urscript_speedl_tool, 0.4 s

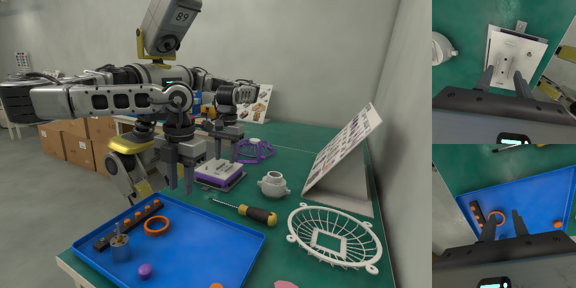R -75 269 462, 0 100 0, 86 0 -50, 34. L 40 292 702, 1 100 -1, -86 1 51, 44. Base. Camera 375, 1 33 94, 100 -3 0

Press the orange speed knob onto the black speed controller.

speedl(in_tool([0.000, 0.000, 0.000, 0.00, 0.00, 0.00]), a=5) # right
rq_move(177) # right
speedl(in_tool([0.000, 0.000, -0.008, 0.00, 0.00, 0.00]), a=5) # left
rq_move(153) # left
set_base([0.000, 0.000, 0.000])
